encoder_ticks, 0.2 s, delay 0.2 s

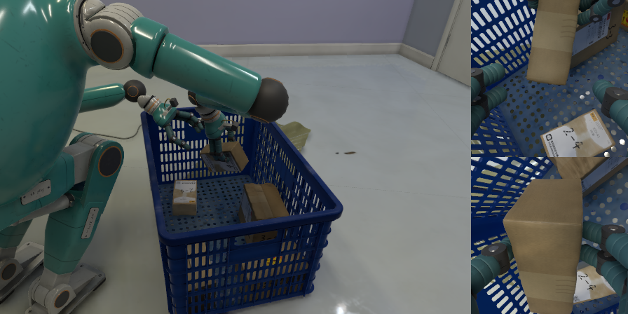R joints 56 78 -40 125 30 -80 -110, 511 -340 280, 35 -24 -91, -93 1 -36, 51, tips 0 -35 146, 12 33 147, -12 32 147. L joints 70 12 -39 90 39 -51 47, 513 -209 294, 18 -79 -59, -97 -4 -24, 78, tips 0 48 146, 12 -47 147, -12 -47 147. Torso joints 16. Camera -421 -727 882, 79 31 -53, 39 -92 6
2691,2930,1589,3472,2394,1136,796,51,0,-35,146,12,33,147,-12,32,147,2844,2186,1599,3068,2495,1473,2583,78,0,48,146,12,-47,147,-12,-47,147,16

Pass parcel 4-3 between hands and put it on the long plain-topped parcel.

2690,2930,1589,3473,2394,1137,796,36,0,-26,144,12,26,145,-12,26,146,2862,2174,1590,3018,2527,1507,2542,77,0,47,146,12,-46,147,-12,-46,147,16
